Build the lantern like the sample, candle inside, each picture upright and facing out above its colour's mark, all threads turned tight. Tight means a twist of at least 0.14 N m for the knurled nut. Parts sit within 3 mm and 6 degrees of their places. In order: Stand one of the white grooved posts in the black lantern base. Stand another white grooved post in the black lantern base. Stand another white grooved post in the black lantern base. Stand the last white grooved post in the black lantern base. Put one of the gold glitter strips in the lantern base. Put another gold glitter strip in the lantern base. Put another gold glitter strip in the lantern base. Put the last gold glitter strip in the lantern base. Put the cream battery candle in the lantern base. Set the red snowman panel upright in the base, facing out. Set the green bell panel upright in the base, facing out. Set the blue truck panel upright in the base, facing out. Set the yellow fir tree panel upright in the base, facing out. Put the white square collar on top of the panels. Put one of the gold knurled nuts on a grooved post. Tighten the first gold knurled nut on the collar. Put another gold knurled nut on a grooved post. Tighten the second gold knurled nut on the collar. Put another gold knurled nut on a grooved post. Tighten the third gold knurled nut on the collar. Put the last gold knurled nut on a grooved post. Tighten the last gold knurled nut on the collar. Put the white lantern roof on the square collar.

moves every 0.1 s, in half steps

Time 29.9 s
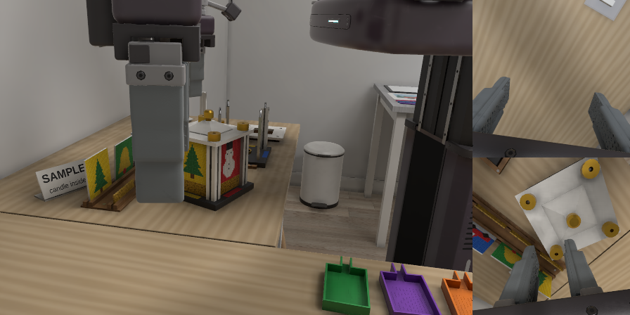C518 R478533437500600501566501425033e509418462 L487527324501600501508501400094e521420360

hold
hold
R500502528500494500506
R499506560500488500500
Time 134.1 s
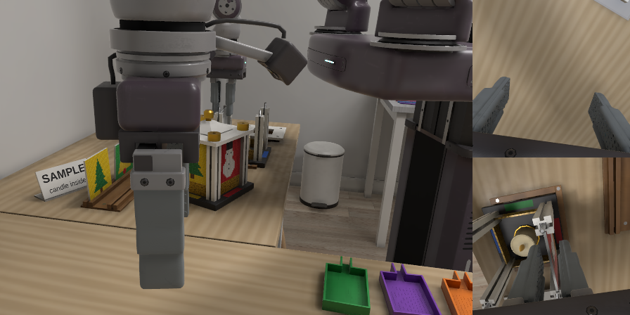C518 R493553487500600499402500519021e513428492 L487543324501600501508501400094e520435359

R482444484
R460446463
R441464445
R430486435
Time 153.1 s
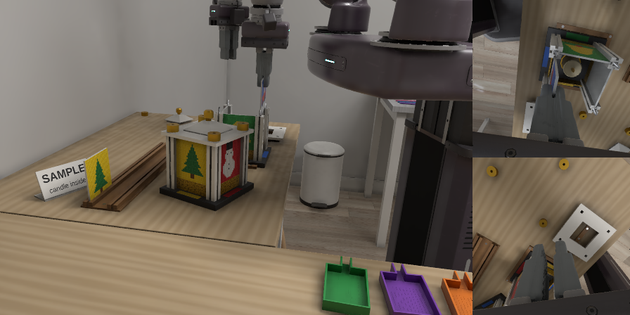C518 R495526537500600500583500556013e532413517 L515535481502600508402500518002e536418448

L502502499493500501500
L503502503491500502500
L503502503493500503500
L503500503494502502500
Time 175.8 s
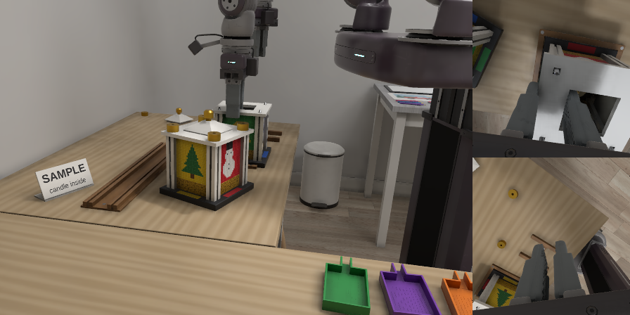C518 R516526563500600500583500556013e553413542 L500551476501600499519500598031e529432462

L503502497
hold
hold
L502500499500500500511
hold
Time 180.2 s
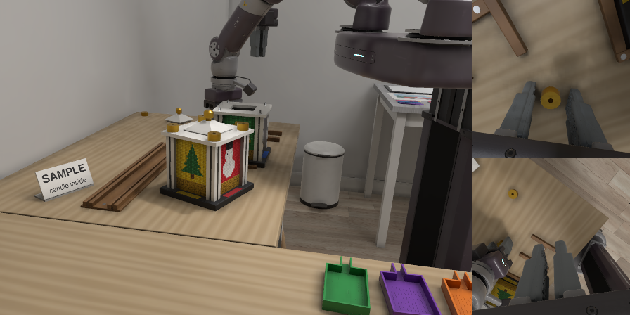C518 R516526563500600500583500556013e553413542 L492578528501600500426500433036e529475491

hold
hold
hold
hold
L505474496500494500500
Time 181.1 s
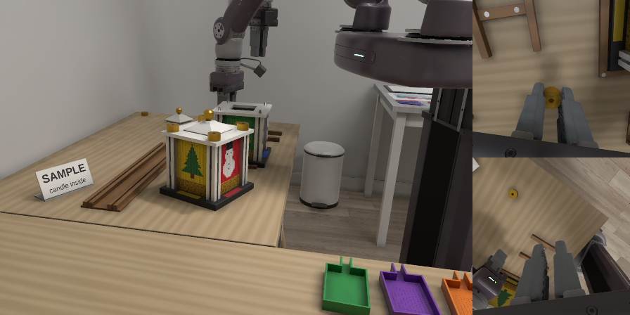C518 R516526563500600500583500556013e553413542 L495565524500600500459500409020e531461489

L526438466500404500500
L528442465499402498500
L528442465499402498500
L528444465500402500500
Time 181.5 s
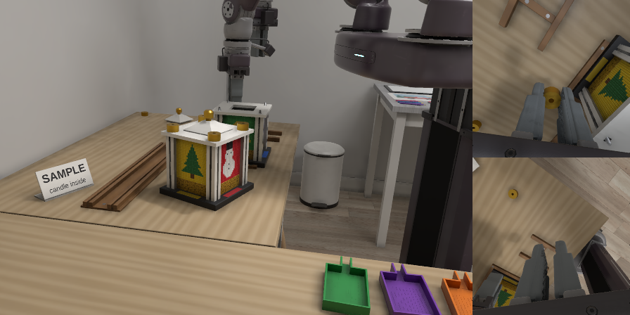C518 R516526563500600500583500556013e553413542 L501553517499600500528500404020e534446484

L528446465500402500500
L531450462500402497500
L533456461500404497500
L535464457499402498500
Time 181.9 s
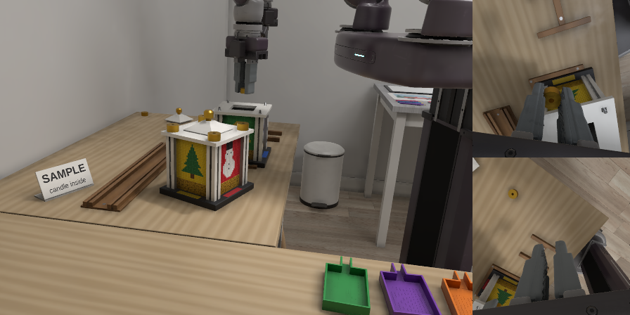C518 R516526563500600500583500556013e553413542 L507543510500600500583500445020e539434479

L538474454499402498500
L540484450500402500500
L541496446499402498500
L541508449499406498500
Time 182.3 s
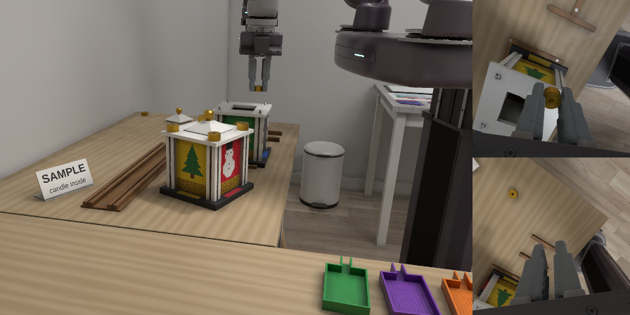C518 R516526563500600500583500556013e553413542 L514541501500600500600500504020e543427473

L538514454499414498500
L528514465500434500500
L520512477500456500500
L511506488500480500500
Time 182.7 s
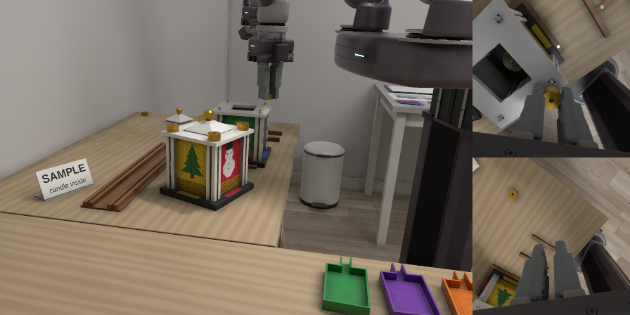C518 R516526563500600500583500556013e552413542 L520544493501600500585499553020e544425471

L505500496500494500500
hold
hold
L497504505
L490508510
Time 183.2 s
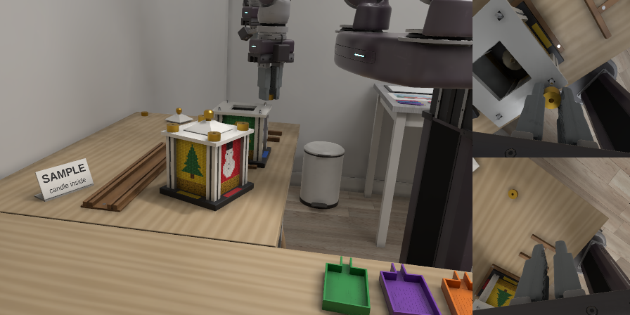C518 R516526563500600500583500556013e553413542 L520545494501600500584499554020e544426471

L492510509
L497510505500500500500
L501510502
L502506499
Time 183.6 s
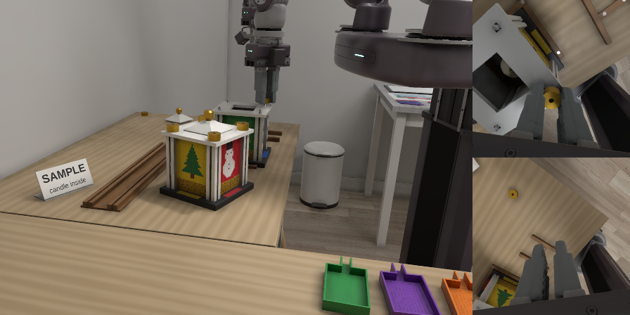C518 R516526563500600500583500556013e553413542 L518547495501600499584499554020e542428473

L502504499
hold
hold
L502500499500548500500
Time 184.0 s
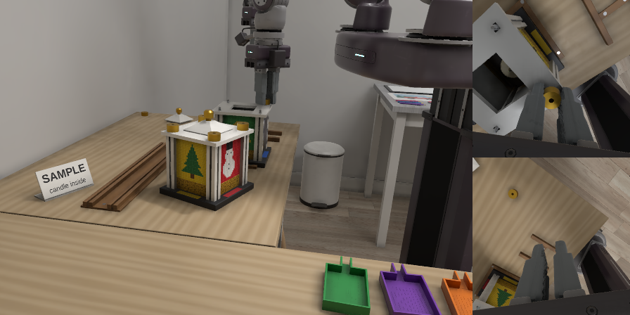C518 R516526563500600500583500556013e552413542 L518547495501600499584499554020e542429473

L502500499500598500500
L502500499500622500500
L502500499500624500500
L502500499502622499500
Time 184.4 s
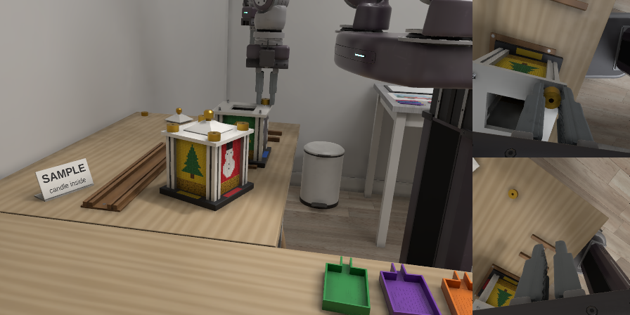C518 R516526563500600500583500556013e553413542 L518547495501600499599499489020e542429473

L502500499502620499500
L502500499500622500500
L502500499500622500500
L502500499500622500500
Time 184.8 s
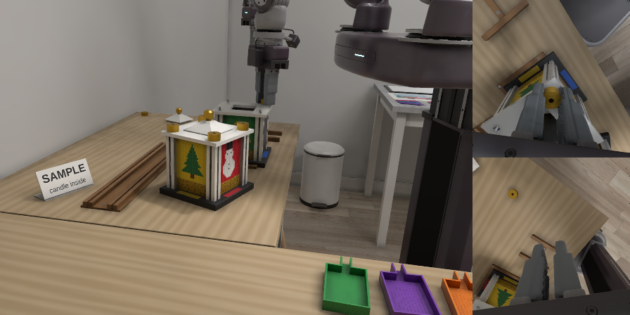C518 R516526563500600500583500556013e553413542 L518547496500600499544499410020e542429473

L502500499500622500500
L502500499499622498500
L503500497499622498500
L503500497500622500500
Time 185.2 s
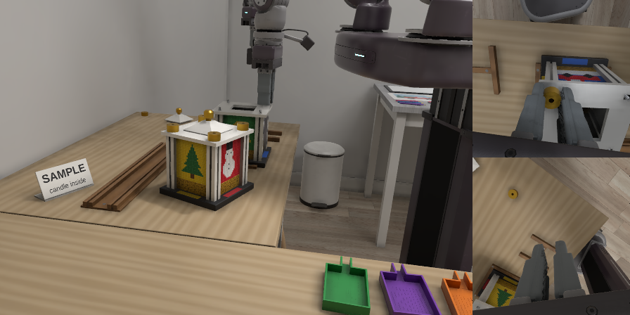C518 R516526563500600500583500556013e553413542 L518547496500600499459499409020e542429473

L503500497500622500500
L503500497500622500500
L503500497500622500500
L503500497499624498500
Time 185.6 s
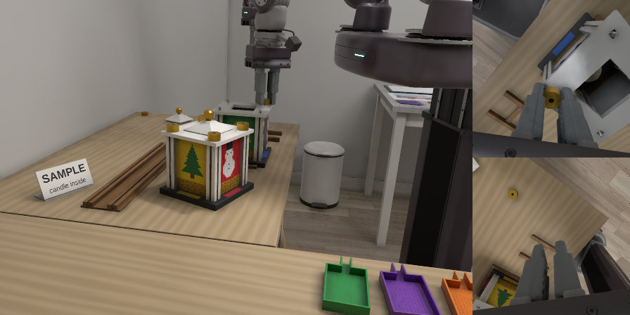C518 R516526563500600500583500556013e553413542 L518547496500600499403500475020e543429473

L503500497499622498500
L503500497500622500500
L503500497502622499500
L502500496499622498500
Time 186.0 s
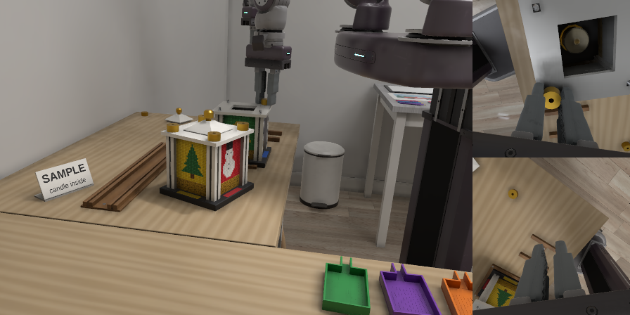C518 R516526563500600500583500556013e553413542 L518547496500600500419501559020e543429473

L502500496500622500500
L502500496500622500500
L500500497500624500500
L502500499500624500500
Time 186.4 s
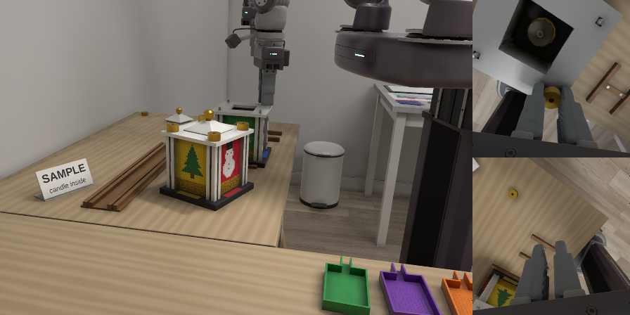C518 R516526563500600500583500556013e553413542 L518548495501600499495501600020e543429473

L502500499500614500500
L502500499500572500500
L502500499500528500500
hold
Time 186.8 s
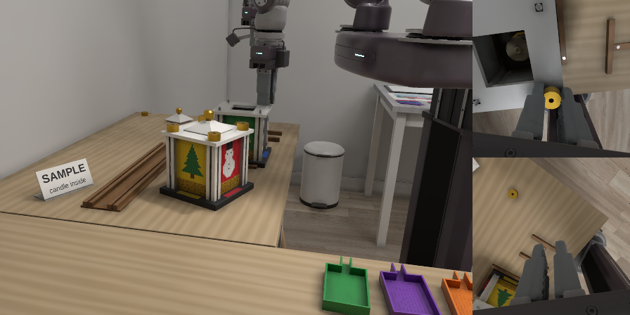C518 R516526563500600500583500556013e553413542 L518548495501600499548500588020e543429473

hold
L502500499500450500510
L502500499500400500509
L502498499500380500500
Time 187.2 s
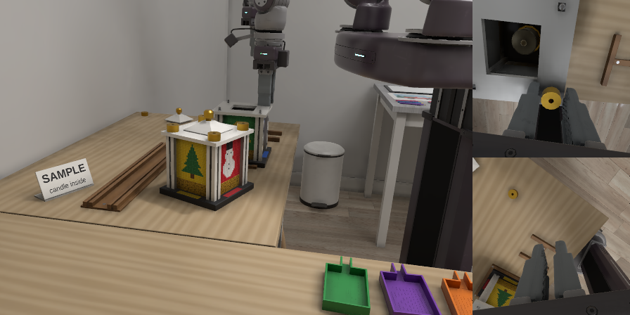C518 R516526563500600500583500556013e553413542 L518548495501600499527501596029e543429473

L500498497500378500500
L500498497500376500500
L502498499500376500500
L502498499498378501500
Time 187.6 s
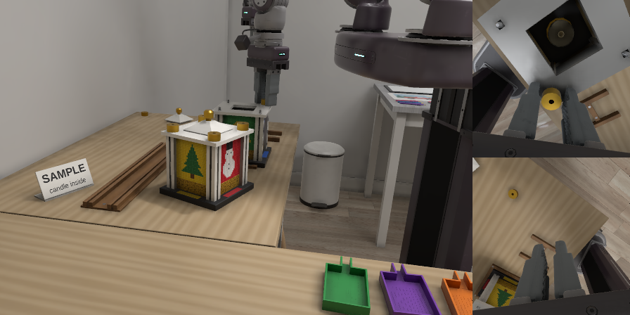C518 R516526563500600500583500556013e553413542 L518548495501600499433501574029e542429473

L502498499498378501500
L502500499500376500500
L503498497501376502500
L503498497498376501500
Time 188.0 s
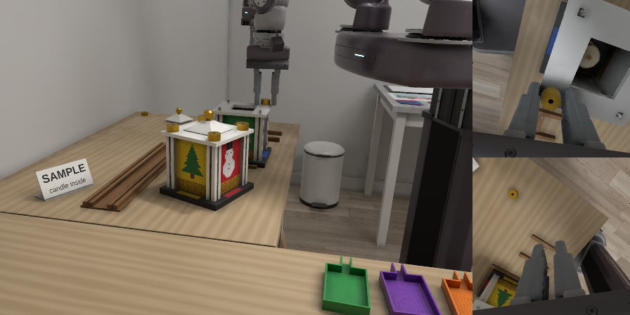C518 R516526563500600500583500556013e553413542 L518548495501600499400501494029e543429473

L502498499500378500500
L502500499500378500500
L502500499500376500500
L503498497500378500500
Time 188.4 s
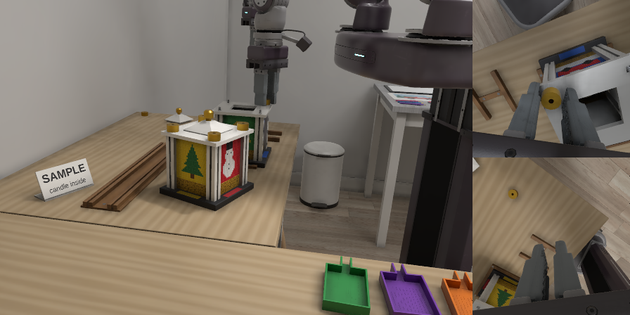C518 R516526563500600500583500556013e553413542 L518548496501600499442500419029e543429473

L503498497500378500500
L503498497498376501500
Re502500499 L502498499498376501500e495496507
L502498499501376502500
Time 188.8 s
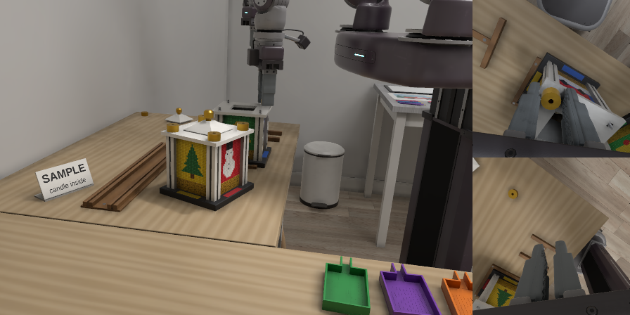C518 R516526563500600500583500556013e553413542 L518548495501600498527498404029e542429473

L502500499501378502500
L502500496500378500500
L502498499500378500500
L502498499498376501500
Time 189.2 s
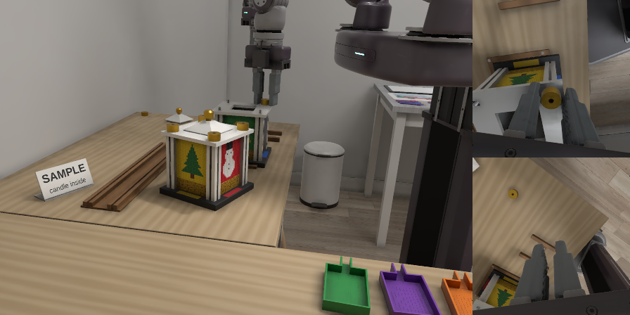C518 R516526563500600500583500556013e553413542 L518548495501600499592498461029e542429473

L502498499498378501500
L502498499501378502500
L502498499501386502500
L503498497500426500500
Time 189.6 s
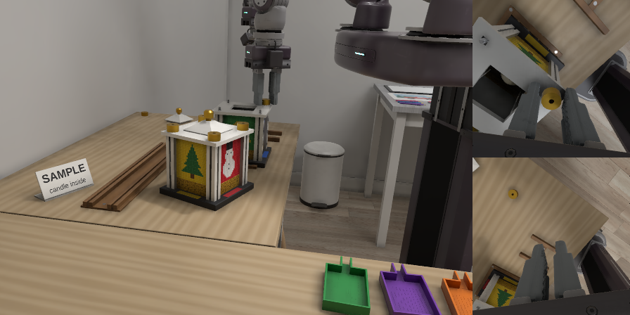C518 R516526563500600500583500556013e553413542 L518548495501600499589499545029e542429473

hold
hold
hold
L502500499500550500487
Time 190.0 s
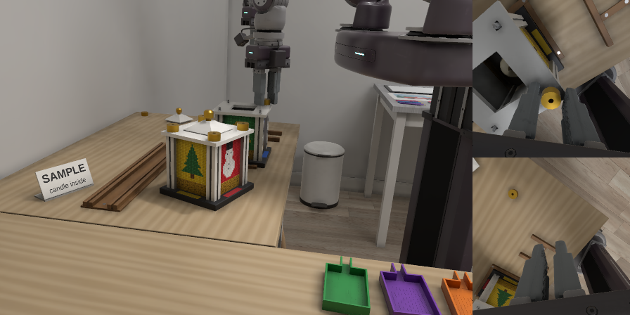C518 R516526563500600500583500556013e553413542 L518548495501600499583499556029e542429473

L502500499500600500500
L502498499500620500500
L502498499500622500500
L502498499502622499500
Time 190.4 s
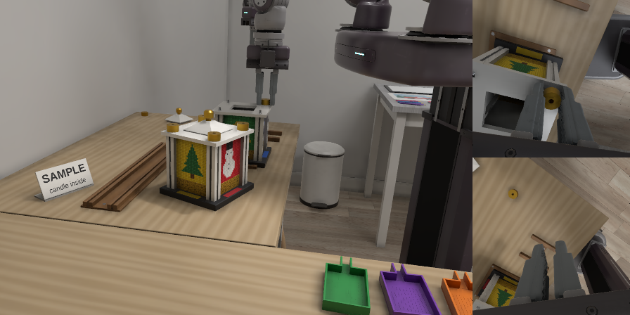C518 R516526563500600500583500556013e553413542 L518548495501600499600499492020e542429473

L502498499502622499493
L502498499502624499504
L502498499502624499500
L503498497502624499500
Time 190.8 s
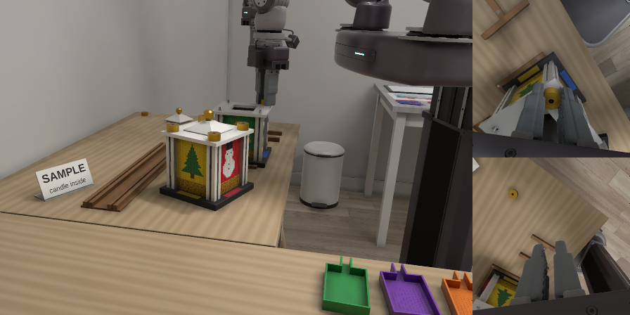C518 R516526563500600500583500556013e553413542 L518548495501600499546499411020e542429473

L503498497500622500500
L503498497500624500500
L502498499500624500500
L502498499500622500500
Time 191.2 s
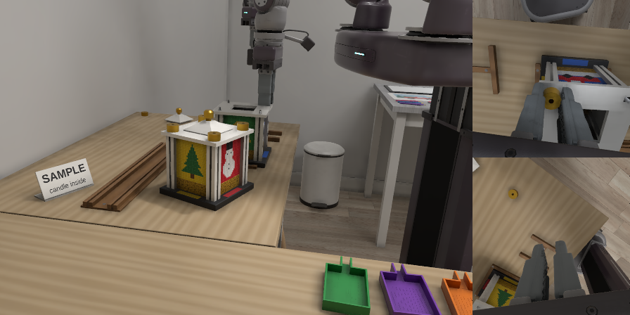C518 R516526563500600500583500556013e553413542 L518548495500600499460499408020e542429473

L502498499500624500500
L502498499500624500500
L502498499499622498500
L502498499499622498500
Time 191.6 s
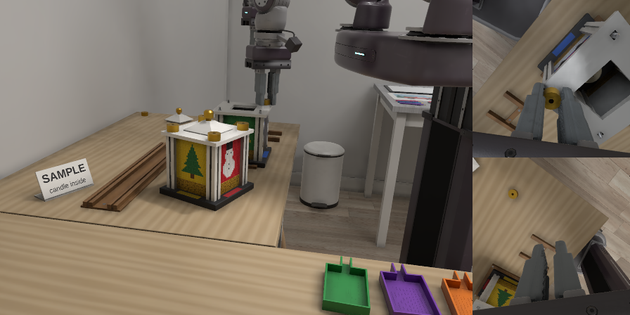C518 R516526563500600500583500556013e553413542 L518548496500600499403500474020e542429473

L500498497502622499500
L502498496502624499500
L503498497500622500500
L503498497500622500500
